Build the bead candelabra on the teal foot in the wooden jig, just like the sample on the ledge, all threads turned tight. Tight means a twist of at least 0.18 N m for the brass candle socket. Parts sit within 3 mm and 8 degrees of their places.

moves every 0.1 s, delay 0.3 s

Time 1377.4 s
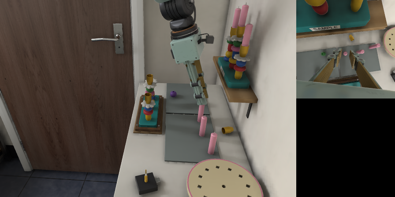C533 R549622436532594489467500406036e451460400

hold
R499501500
R499500500500500500478
hold
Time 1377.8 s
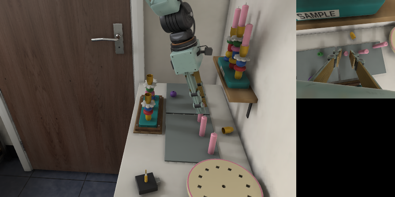C533 R550628436532594489467500406036e453464401

hold
hold
hold
hold
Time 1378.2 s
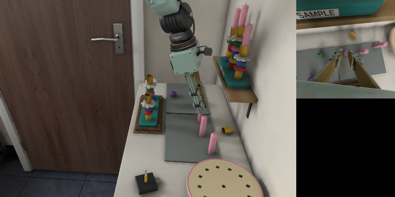C533 R549628436532594489467500406019e453464401

R500500500500500500493
R500500500500500500504
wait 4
R500491500
R500484500
R499490500
R500504500
R501512500
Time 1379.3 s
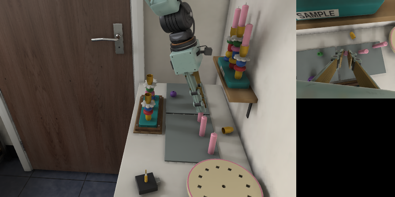C533 R550626436532594489467500406018e452462401

R500510500
R500506501
hold
hold
